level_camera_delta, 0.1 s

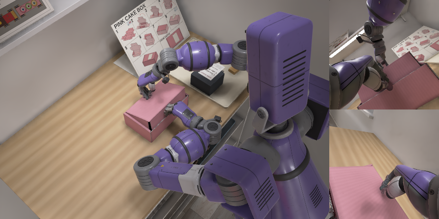R -92 1063 864, 8 99 -11, -98 9 16, 0, tips 14 49 122, 21 54 125, 3 50 125, -13 51 121. L 5 1070 789, -55 69 47, 53 72 -45, 0, tips 14 -40 124, 22 -50 125, 4 -49 125, -12 -51 122. Base. Camera 1178, -2 80 60, 100 2 0

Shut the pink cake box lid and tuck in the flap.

R502508499500500499500t503512495i499491496m501495497r500500500 L504490495497500496500t501497499i499501499m500499501r500500500
